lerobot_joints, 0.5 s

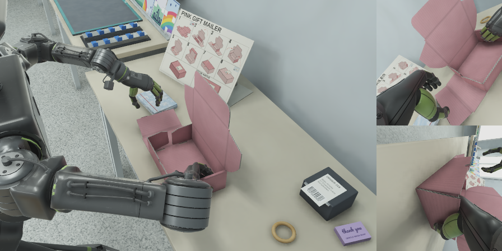R joints 90 35 -137 105 -18 -27 48, 508 -116 833, 74 -10 -66, 1 99 -14, 4, tips 13 35 123, 21 55 122, 4 54 125, -12 54 120, -27 53 108. L joints 35 66 -46 128 42 -60 37, 442 231 946, 14 0 -99, -93 35 -13, 56, tips 15 -12 124, 20 -82 125, 4 -82 125, -13 -82 122, -28 -84 109. Torso joints 456. Base. Camera 149 -746 1733, 32 68 -66, 90 -43 -1
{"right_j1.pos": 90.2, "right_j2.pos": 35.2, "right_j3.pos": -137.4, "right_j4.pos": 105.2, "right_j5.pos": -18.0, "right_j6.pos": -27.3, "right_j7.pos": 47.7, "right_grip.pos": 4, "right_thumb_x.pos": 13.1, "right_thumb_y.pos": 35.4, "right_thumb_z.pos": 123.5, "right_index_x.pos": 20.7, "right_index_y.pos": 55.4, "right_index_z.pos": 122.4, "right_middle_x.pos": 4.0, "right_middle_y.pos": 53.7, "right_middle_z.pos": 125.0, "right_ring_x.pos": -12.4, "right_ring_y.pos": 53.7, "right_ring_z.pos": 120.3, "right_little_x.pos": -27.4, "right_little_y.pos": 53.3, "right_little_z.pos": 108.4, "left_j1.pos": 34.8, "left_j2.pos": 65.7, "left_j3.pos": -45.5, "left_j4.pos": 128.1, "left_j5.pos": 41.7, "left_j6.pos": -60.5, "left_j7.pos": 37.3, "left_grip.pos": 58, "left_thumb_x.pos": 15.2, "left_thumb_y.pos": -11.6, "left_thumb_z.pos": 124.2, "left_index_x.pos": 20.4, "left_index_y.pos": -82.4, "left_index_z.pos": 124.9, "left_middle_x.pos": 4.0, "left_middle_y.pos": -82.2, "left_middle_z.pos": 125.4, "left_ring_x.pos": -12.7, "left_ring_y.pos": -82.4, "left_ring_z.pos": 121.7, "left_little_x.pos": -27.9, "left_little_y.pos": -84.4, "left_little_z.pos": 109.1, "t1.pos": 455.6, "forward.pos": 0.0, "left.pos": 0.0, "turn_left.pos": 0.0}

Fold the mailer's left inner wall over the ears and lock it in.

{"right_j1.pos": 88.0, "right_j2.pos": 35.2, "right_j3.pos": -136.6, "right_j4.pos": 104.3, "right_j5.pos": -20.0, "right_j6.pos": -28.0, "right_j7.pos": 47.8, "right_grip.pos": 0, "right_thumb_x.pos": 18.1, "right_thumb_y.pos": 59.1, "right_thumb_z.pos": 113.6, "right_index_x.pos": 20.5, "right_index_y.pos": 50.7, "right_index_z.pos": 120.7, "right_middle_x.pos": 4.6, "right_middle_y.pos": 45.5, "right_middle_z.pos": 121.4, "right_ring_x.pos": -12.3, "right_ring_y.pos": 53.9, "right_ring_z.pos": 120.2, "right_little_x.pos": -27.5, "right_little_y.pos": 53.3, "right_little_z.pos": 108.4, "left_j1.pos": 41.4, "left_j2.pos": 57.5, "left_j3.pos": -45.4, "left_j4.pos": 119.0, "left_j5.pos": 52.2, "left_j6.pos": -94.0, "left_j7.pos": 63.7, "left_grip.pos": 58, "left_thumb_x.pos": 14.9, "left_thumb_y.pos": -11.0, "left_thumb_z.pos": 124.9, "left_index_x.pos": 20.4, "left_index_y.pos": -82.4, "left_index_z.pos": 124.9, "left_middle_x.pos": 4.1, "left_middle_y.pos": -82.5, "left_middle_z.pos": 125.6, "left_ring_x.pos": -12.7, "left_ring_y.pos": -82.2, "left_ring_z.pos": 121.6, "left_little_x.pos": -27.9, "left_little_y.pos": -84.5, "left_little_z.pos": 109.0, "t1.pos": 456.3, "forward.pos": 0.0, "left.pos": 0.1, "turn_left.pos": 0.0}
